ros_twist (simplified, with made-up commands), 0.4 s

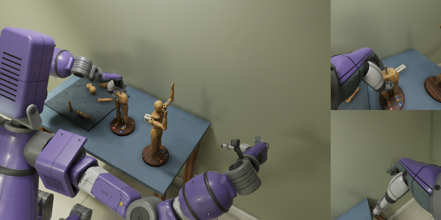R 311 -695 359, 67 47 -57, 57 -82 0, 96, tips 15 -12 123, 21 106 124, 4 106 125, -13 107 122. L 511 -170 201, -13 -41 -90, -95 30 0, 17, tips 17 -24 124, 15 -67 125, 7 -45 62, -11 -43 56. Base. Camera -340 -616 1094, 68 19 -71, 33 -94 6

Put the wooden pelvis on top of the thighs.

right_twist: {linear: {x: 0.000, y: 0.000, z: 0.000}, angular: {x: 0.00, y: 0.00, z: 0.00}}
right_gripper: {position: 0.096}
right_thumb: {thumb_x: 0.000, thumb_y: 0.000, thumb_z: 0.000}
right_index: {index_x: 0.000, index_y: 0.000, index_z: 0.000}
right_middle: {middle_x: 0.000, middle_y: 0.000, middle_z: 0.000}
right_ring: {ring_x: 0.000, ring_y: 0.000, ring_z: 0.000}
left_twist: {linear: {x: 0.000, y: 0.001, z: 0.016}, angular: {x: 0.00, y: 0.00, z: 0.00}}
left_gripper: {position: 0.002}
left_thumb: {thumb_x: -0.004, thumb_y: 0.001, thumb_z: 0.000}
left_index: {index_x: 0.000, index_y: 0.000, index_z: 0.000}
left_middle: {middle_x: 0.000, middle_y: 0.000, middle_z: 0.000}
left_ring: {ring_x: 0.000, ring_y: 0.000, ring_z: 0.000}
cmd_vel: {linear: {x: 0.000, y: 0.000}, angular: {z: 0.000}}
